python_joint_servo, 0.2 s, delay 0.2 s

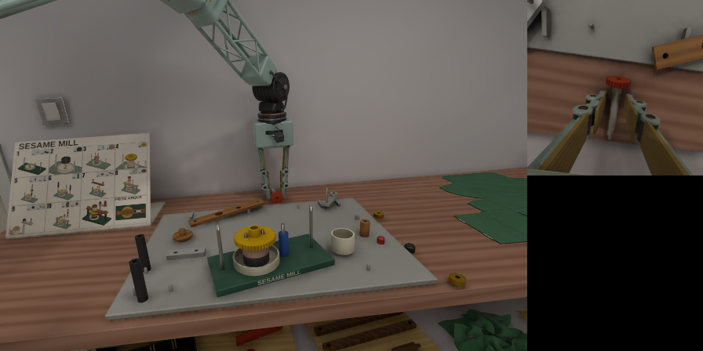R joints 42 59 68 3 50 137, 779 -655 30, 5 0 -100, 1 100 0, 36. Torso joints 160. Base. Camera -128 -547 372, 95 -7 -30, -10 -99 -6
arm.servo_j([0.731, 1.037, 1.193, 0.047, 0.873, 2.395])
arm.gripper.move(0.036)
torso.move(0.160)
base.move(0.000, 0.000, 0.000)

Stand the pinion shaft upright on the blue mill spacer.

arm.servo_j([0.731, 1.038, 1.191, 0.047, 0.874, 2.395])
arm.gripper.move(0.010)
